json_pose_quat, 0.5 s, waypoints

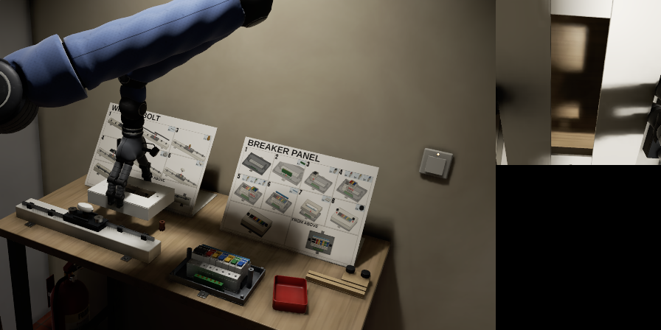R 461 -471 107, 1 1 -100, -87 50 0, 147, tips 0 -89 178, 15 80 179, -15 80 179. Base. Camera -966 -582 829, 90 -15 -40, -12 -99 9
{"arm": {"position": [0.461, -0.471, 0.107], "rotation": [0.005, -0.502, 0.865, 0.003], "gripper": 0.147, "thumb": [0.000, -0.089, 0.178], "index": [0.015, 0.080, 0.179], "middle": [-0.015, 0.080, 0.179]}, "base": [0.000, 0.000, 0.000]}

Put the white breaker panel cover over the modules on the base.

{"arm": {"position": [0.331, -0.616, 0.137], "rotation": [-0.013, -0.501, 0.866, 0.003], "gripper": 0.132, "thumb": [0.000, -0.076, 0.182], "index": [0.015, 0.069, 0.181], "middle": [-0.015, 0.068, 0.181]}}
